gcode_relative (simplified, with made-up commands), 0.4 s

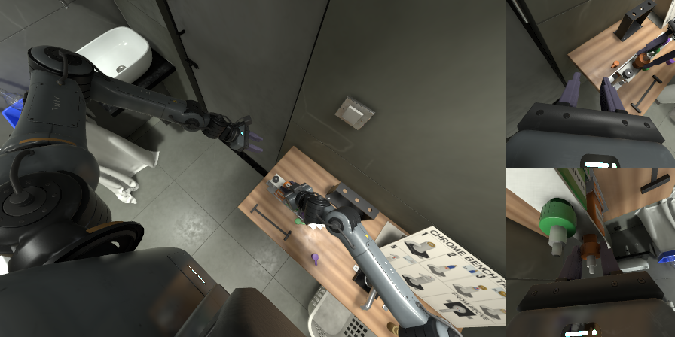R 426 43 1053, 23 55 -81, -94 33 -4, 35. L 468 239 1114, 47 -57 -67, -77 -64 0, 38. Base. Camera 200 34 1814, 24 21 -95, 66 -76 0

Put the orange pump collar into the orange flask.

T1 G91 G1 X0.0 Y0.4 Z-8.6 A0.0 B0.0 C0.0 S26.1
